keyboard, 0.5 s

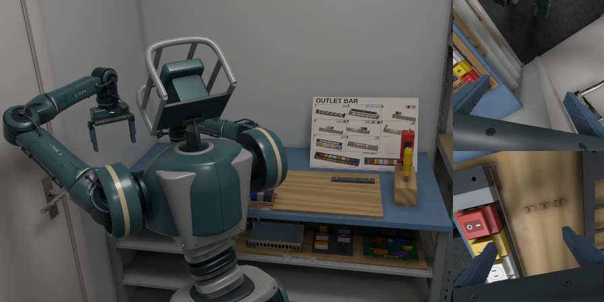R -220 751 1697, 0 100 1, 24 -1 97, 96. L -383 521 1401, 0 100 0, -87 0 -49, 110. Base. Camera 836, -2 38 93, 100 6 0

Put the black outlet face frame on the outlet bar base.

R> d101 w68
